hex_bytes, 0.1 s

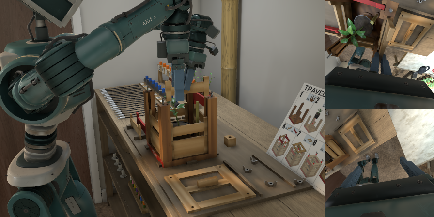R 25 242 833, -1 100 0, 3 0 -100, 110. L 65 337 1184, -25 96 -9, 32 0 -95, 7. Base. Camera 638, -1 33 94, 100 4 0

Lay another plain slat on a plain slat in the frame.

80080080080080080000081B7FF831800800800FFF800800800
